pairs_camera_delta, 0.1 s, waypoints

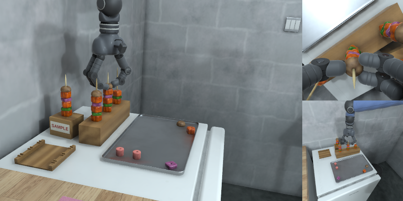R -141 -43 991, -6 95 31, -80 14 -59, 17, tips 0 -21 158, 15 18 160, -15 19 160. Base. Camera 419, 6 -95 -31

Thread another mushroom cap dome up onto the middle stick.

position x=+0 y=+0 z=+0 rotation rx=+0.3 ry=-0.4 rz=-0.1 grip=-14 thumb thumb_x=+0 thumb_y=+2 thumb_z=-1 index index_x=+0 index_y=-2 index_z=+0 middle middle_x=+0 middle_y=-2 middle_z=-1 | base forward=+0 left=+1 turn_left=+0.0
